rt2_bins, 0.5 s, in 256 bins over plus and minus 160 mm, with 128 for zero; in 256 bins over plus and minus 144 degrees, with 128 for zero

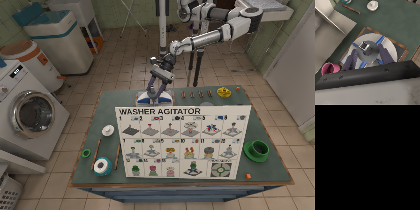R 728 -220 120, 50 -50 -70, -71 -71 0, 57. Base. Camera 1216 -167 627, -62 -5 -78, 0 100 -7

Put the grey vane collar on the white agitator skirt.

0 128 128 110 128 128 128 94 128 128 128
